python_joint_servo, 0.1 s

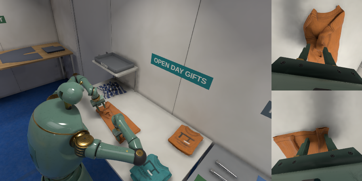R joints 98 52 -79 137 -141 118 133, 433 -192 20, 15 -1 -99, -99 -1 -15, 50. L joints 117 42 -87 136 119 -111 24, 451 133 80, 29 -3 -96, 92 -26 29, 44. Torso joints 152. Base. Camera -35 -826 997, 56 61 -56, 76 -65 5
right.servo_j([1.712, 0.916, -1.378, 2.395, -2.454, 2.063, 2.319])
right.gripper.move(0.050)
left.servo_j([2.037, 0.734, -1.513, 2.371, 2.084, -1.936, 0.426])
left.gripper.move(0.044)
torso.move(0.152)
base.move(0.000, 0.000, 0.000)

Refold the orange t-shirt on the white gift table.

right.servo_j([1.709, 0.915, -1.380, 2.399, -2.456, 2.063, 2.324])
